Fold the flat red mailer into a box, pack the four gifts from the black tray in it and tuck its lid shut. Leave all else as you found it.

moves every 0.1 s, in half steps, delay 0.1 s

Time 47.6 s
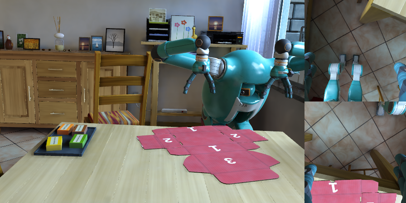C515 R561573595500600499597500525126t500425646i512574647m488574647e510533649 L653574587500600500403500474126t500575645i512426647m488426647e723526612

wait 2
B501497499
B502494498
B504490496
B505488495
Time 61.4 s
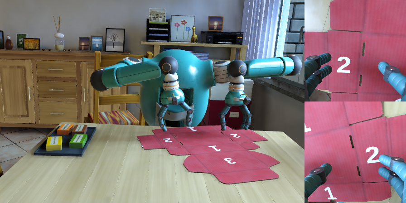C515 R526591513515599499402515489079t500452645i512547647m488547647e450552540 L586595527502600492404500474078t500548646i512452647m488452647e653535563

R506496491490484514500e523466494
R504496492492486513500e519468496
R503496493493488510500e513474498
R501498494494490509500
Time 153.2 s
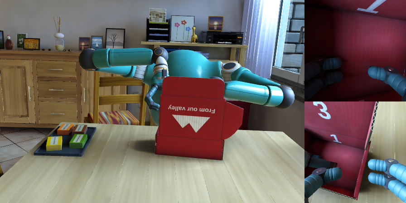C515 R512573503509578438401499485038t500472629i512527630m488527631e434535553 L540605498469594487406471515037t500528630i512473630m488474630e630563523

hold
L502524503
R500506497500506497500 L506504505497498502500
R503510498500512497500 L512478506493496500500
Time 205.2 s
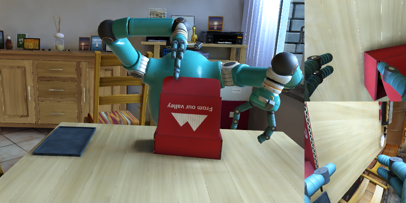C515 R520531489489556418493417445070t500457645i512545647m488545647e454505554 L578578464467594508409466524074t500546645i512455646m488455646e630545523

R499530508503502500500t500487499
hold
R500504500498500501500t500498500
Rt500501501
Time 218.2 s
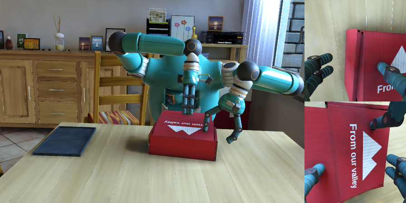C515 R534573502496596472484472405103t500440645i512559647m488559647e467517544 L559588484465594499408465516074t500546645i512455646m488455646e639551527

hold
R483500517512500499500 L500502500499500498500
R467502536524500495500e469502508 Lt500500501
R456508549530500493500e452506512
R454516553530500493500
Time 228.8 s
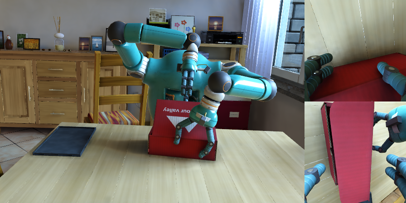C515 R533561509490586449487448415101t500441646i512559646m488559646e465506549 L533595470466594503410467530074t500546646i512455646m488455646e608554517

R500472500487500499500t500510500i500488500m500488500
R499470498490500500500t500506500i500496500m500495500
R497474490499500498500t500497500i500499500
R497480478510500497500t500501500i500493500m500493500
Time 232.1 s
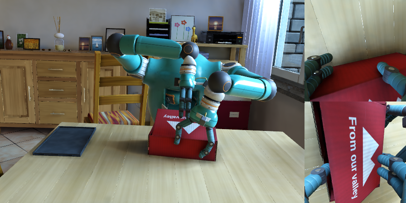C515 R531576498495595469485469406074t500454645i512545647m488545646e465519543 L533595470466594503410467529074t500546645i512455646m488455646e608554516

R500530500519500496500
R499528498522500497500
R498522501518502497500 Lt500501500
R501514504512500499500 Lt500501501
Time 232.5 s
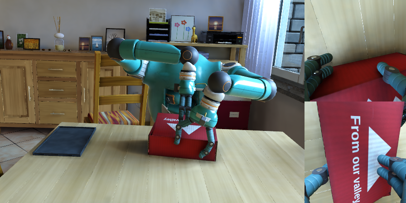C515 R531582499497599484484484403073t500455646i512545647m488545646e466524541 L533595470467594503410467529074t500546645i512455646m488455646e608554517

R500508507506500498500
R501506509
R500506507503500500500t500505500
hold
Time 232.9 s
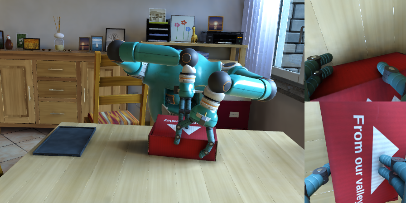C515 R531584501498599487483487402075t500456646i512548646m488548646e465525541 L533595470466594503410467529074t500546646i512455646m488455646e608554517

Rt500504500i500495501m500496501
Rt500503500i500494501m500495501
R500504503m500494501
R502496516494500502500i500493500
R504490534488500504500i500497500m500497500
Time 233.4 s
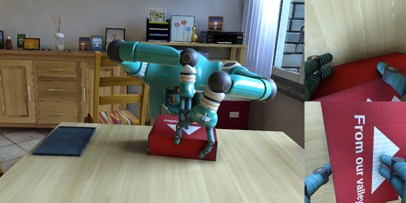C515 R531583501498599487483487402075t500455646i512548647m488548647e465525541 L533595470466594503410467530074t500546646i512455646m488455646e608554517

R508486549487500502500t500505500i500495500m500495500e490468514
R509492550488500501500t500496500i500501500m500501500
R507510541
R505526528498500501500
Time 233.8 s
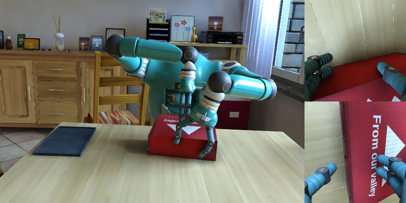C515 R533582511496597477484476404069t500457646i512544647m488544647e463519543 L533595471466594503410467530074t500546646i512455646m488455646e608554517

R502530516
R501530509i500499500
R501526504
R501520502i500498500m500498500
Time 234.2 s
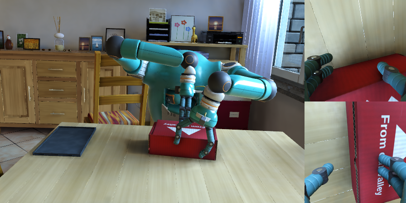C515 R533587514496597476484476404075t500454646i512546647m488546647e464521543 L533595471466594503410467530074t500546646i512455646m488455646e608554517

R500512500m500498499
hold
hold
Ri500497500m500498500
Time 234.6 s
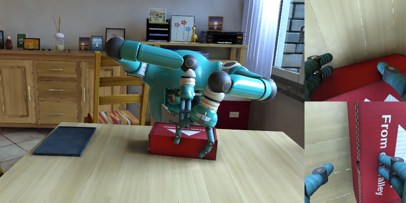C515 R533589514496597475484475405075t500454646i512546646m488546646e464522542 L533595471466594503410467530074t500546646i512455646m488455646e608554517

R500502500t500495499i500502500m500503500 L500498497t500504499i500496500m500496500
R500488500t500487500i500512501m500513501 L506486488494500502500t500513499i500487500m500487500
R498470501t500484500i500518500m500518500 L513468481490498503500t500516500i500484500m500484500
R493450505t500487500i500514500m500514500 L529444479487498502500t500513500
R483440510i500506500m500506500 L543428484487498502500
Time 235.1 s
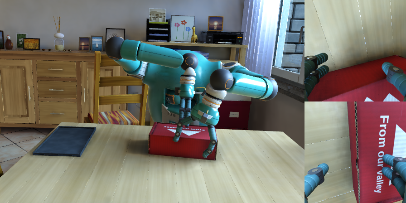C515 R533586514496597476484476404096t500443646i512557647m488557647e463521543 L535592468465594499411467531096t500557645i512444647m488444647e610553517

R463436514m500501500 L556418489490500503500
R445438520i500499500e448468534 L565420495491500501500
R433440523e441468542 L574426504m500499500
R431442524 L580434512498500501500
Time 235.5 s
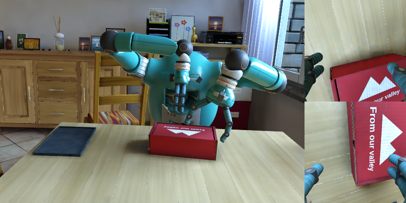C515 R524572518496597476484476404109t500436646i512562647m488562647e452513550 L548573466464593490411469533108t500564645i512439646m488439647e622544520

R441450520 L574448514
R453462517t500501500 L560460511t500499500
R474480509 L532480507
R491494501 L510494503
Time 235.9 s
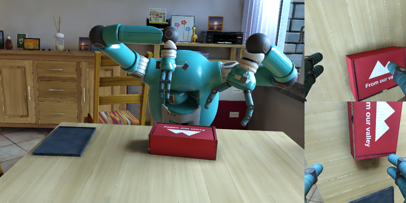C515 R512562522496597476484476404108t500437646i512562647m488562647e443511557 L562563468464593490411469533108t500563645i512438646m488438647e630540523

R499500498
hold
L500500500
hold
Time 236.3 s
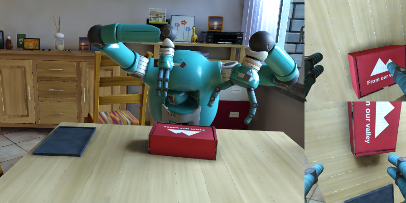C515 R512562522496597477484476404108t500437646i512562647m488562647e443511557 L563563469464593491411469533108t500563645i512438646m488438647e630540523

hold
hold
hold
hold
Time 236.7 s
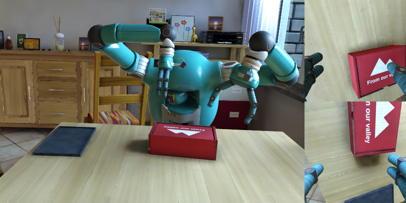C515 R512562522496597477484476404108t500437646i512562647m488562647e443511557 L563563469464593491411469533108t500563645i512438646m488438647e630540523

hold
hold
hold
hold
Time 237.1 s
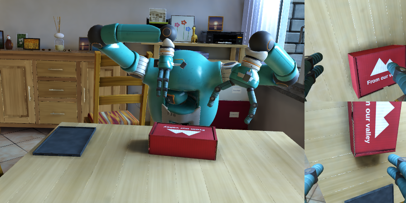C515 R512562522496597477484476404108t500437646i512562647m488562647e443511557 L563563469464593491411469533108t500563645i512438646m488438647e630540523

done
